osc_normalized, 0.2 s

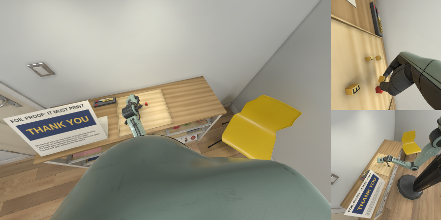R 634 -6 63, 28 -52 -81, 92 38 8, 6, tips 20 37 148, 22 72 150, 8 53 84, -13 48 74. Base. Camera 94 -24 791, 49 -18 -85, -35 -94 0

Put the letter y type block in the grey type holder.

[0.004, 0.057, 0.026, -0.001, 0.001, 0.225, 1.00, 0.005, -0.006, 0.004, 0.000, 0.000, 0.000, 0.000, 0.001, -0.014, 0.000, 0.007, -0.017, 0.000, 0.000, 0.000]
